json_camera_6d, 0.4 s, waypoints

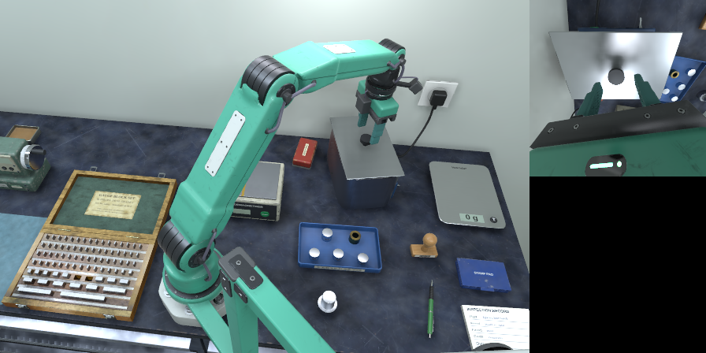R 262 -116 1036, 0 65 76, 32 72 -61, 57. Camera 1805, 0 -65 -76
{"arm": {"position": [0.262, -0.116, 1.036], "rotation": [0.949, -0.238, 0.208, 0.316, 0.724, -0.613], "gripper": 0.057}}

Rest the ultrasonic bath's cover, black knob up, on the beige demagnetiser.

{"arm": {"position": [0.265, -0.094, 1.065], "rotation": [0.949, -0.237, 0.208, 0.316, 0.724, -0.613], "gripper": 0.057}}
